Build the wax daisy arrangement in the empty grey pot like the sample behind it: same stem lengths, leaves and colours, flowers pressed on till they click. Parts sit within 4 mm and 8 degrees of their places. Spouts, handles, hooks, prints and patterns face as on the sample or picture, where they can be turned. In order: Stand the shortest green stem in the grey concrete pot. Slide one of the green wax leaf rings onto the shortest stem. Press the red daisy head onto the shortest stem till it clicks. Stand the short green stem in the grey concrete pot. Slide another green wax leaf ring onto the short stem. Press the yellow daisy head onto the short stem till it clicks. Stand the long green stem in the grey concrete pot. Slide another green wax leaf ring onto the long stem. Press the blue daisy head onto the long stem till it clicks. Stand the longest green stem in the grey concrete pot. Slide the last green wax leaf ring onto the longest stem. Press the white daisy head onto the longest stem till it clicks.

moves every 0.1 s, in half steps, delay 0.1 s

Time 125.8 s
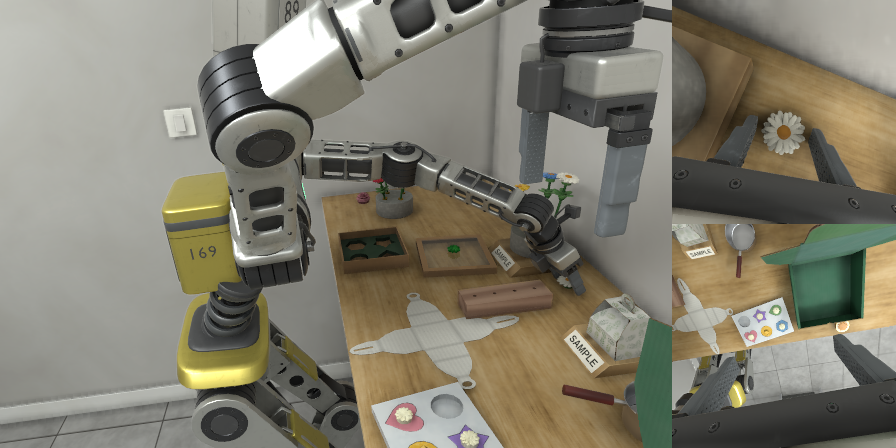C526 R548548348500600500515500401110e482523352 L615655473548587513526500403051e529589503

hold
hold
L500496500
L500482500
L501460502
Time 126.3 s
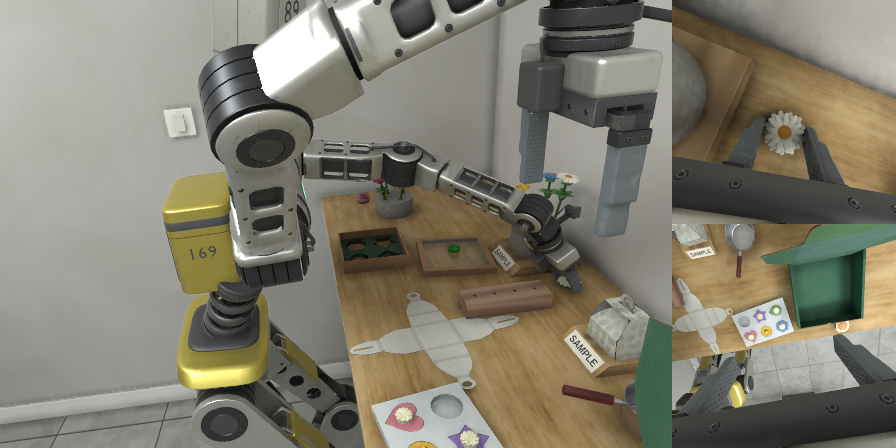C526 R548548348500600500515500401110e482523352 L615654473548587513526500403045e529588503

L497430504500496500500
L496406505503494501500
L495394507504492503500
L493392508504490503500
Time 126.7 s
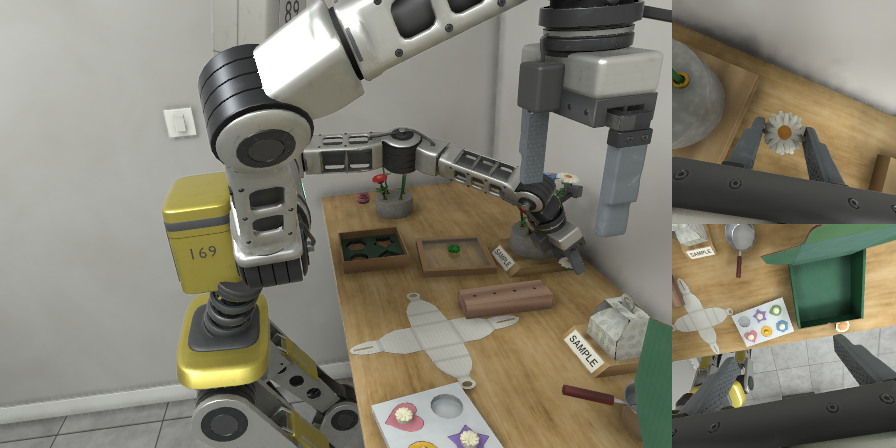C526 R548548348500600500515500401110e482523352 L614638474547587515529501404045e530578506

L494392510504490503500
L490394512504490503500
L479400524505488502500
L465410541505486502500
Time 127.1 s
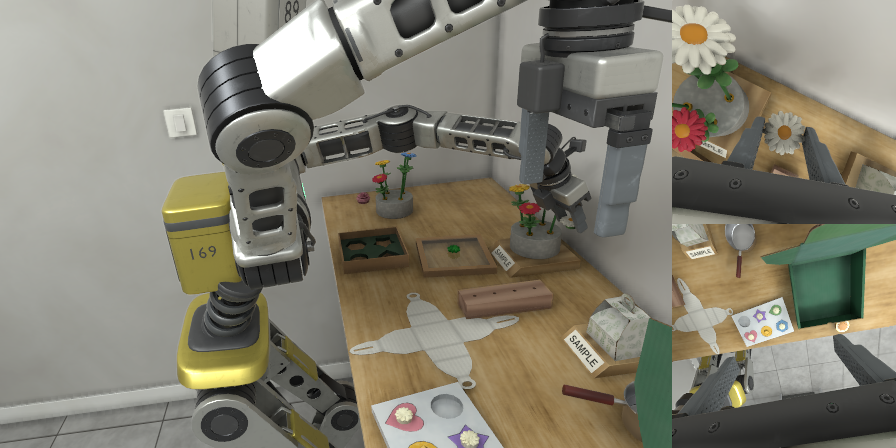C526 R548548348500600500515500401110e482523352 L612614476544587521536504407045e528566507

L450436560505486502500e479442569
L437462575505488502500
L429484584505488502500
L427496585504490503500
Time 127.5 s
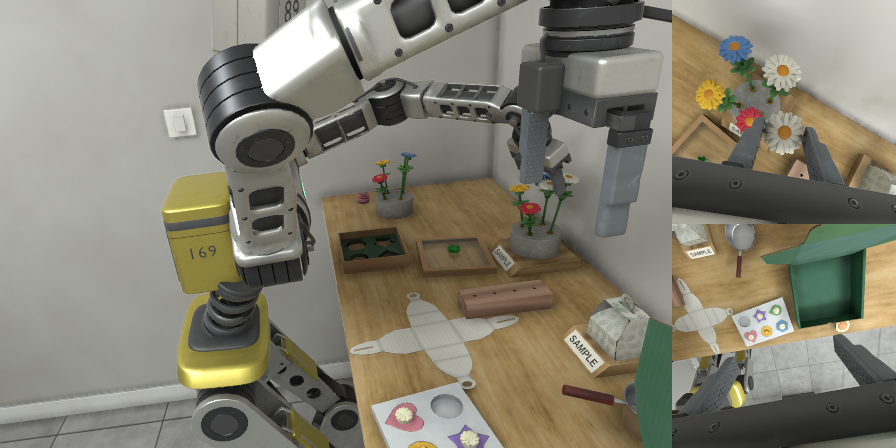C526 R548548348500600500515500401110e482522352 L601602490542586529545508411045e523555525

L425502586504490503500
L425502586504488503500
L427502585505488502500
L427502585505490502500
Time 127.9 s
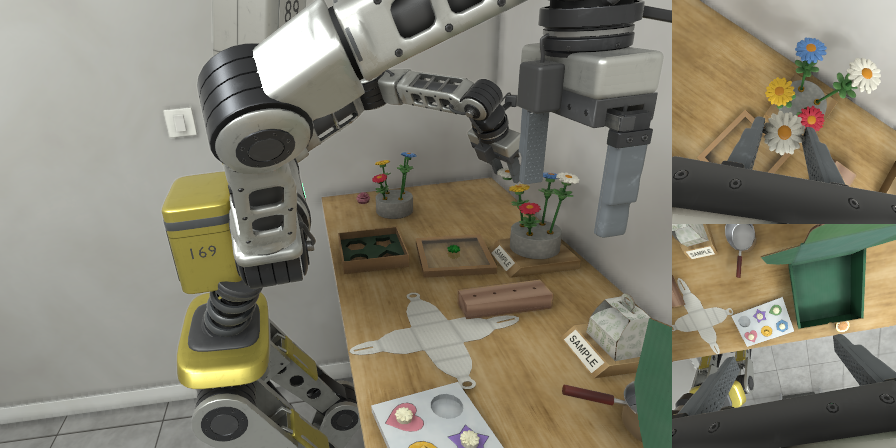C526 R548548348500600500515500401110e482522352 L584601508538586535552511415045e513552544

L424504584504490503500e439494574
L425504586504490503500
L427502585505490502500
L427502585505490502500
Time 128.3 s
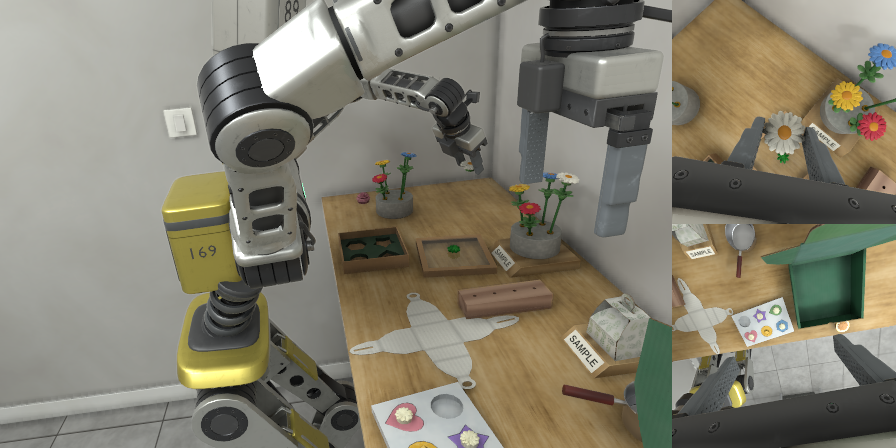C526 R548548348500600500515500401110e482522352 L568601526535585540557514419045e499552560

L426502583504488503500
L424502584504488503500
L424500584505490502500
L426500583505490502500
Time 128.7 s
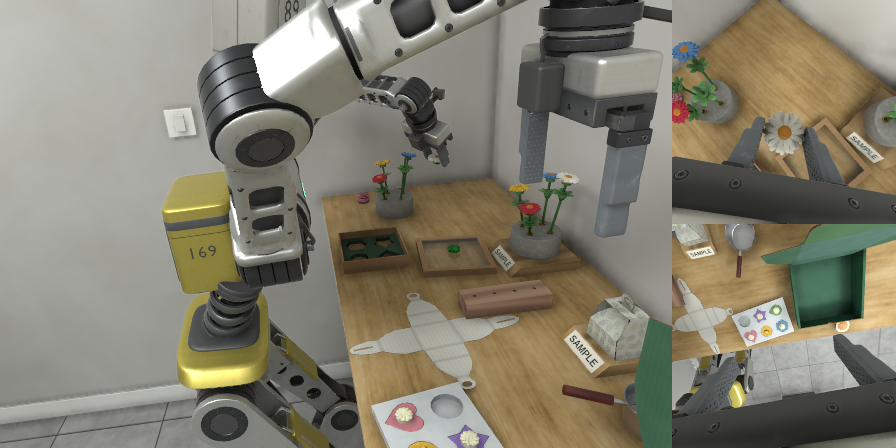C526 R548548348500600500515500401110e482522352 L552601545531584545563517425045e482558573

L429500581504490500500e412538539
L434500577504490500500e416540530
L447500559504492500500
L464500539503494501500
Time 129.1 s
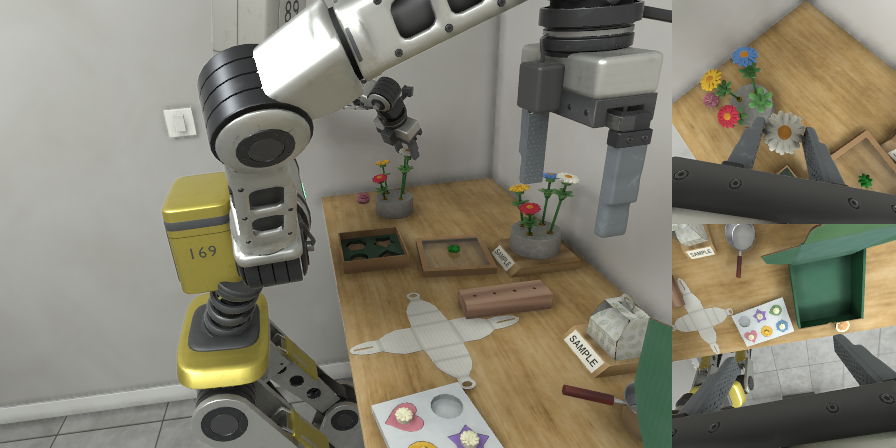C526 R548548348500600500515500401110e482523352 L537601562528582550569519430045e464567579

L483498520
hold
hold
hold
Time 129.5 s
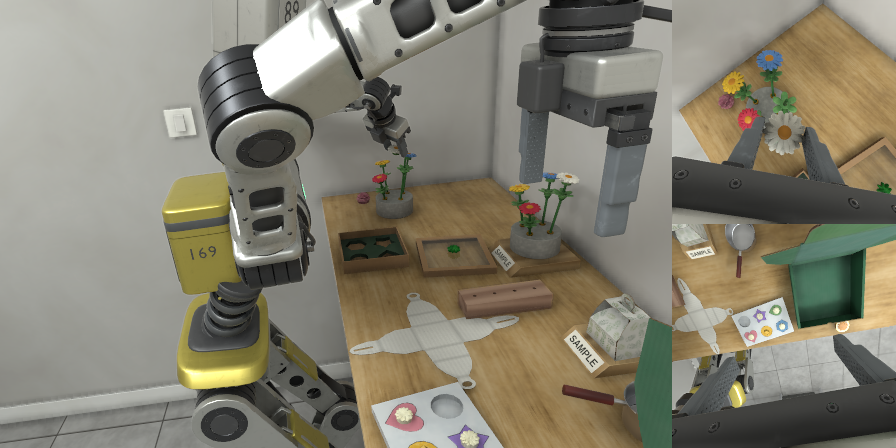C526 R548548348500600500515500401110e482523352 L533601565527582551570520431045e462569580

L506504508
L514508518
L524512528
L532514535499500498500
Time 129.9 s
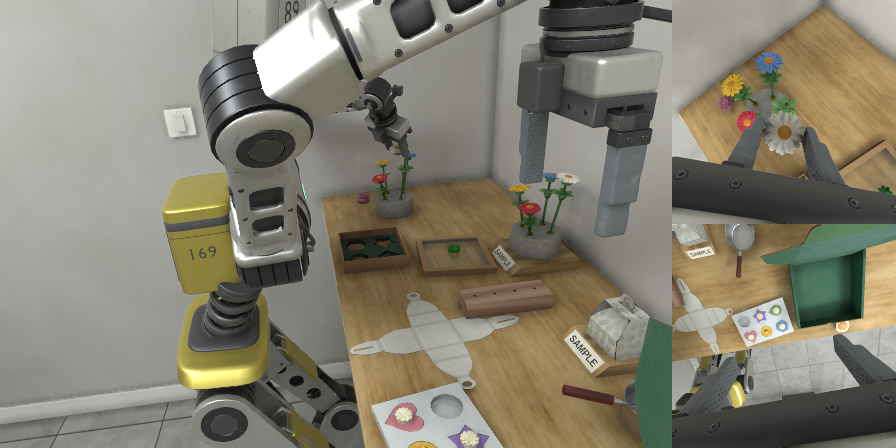C526 R548548348500600500515500401110e482523352 L535602568527582551570520431045e462569580

L528514533
L520514526499500498500
L512514514
L504516507
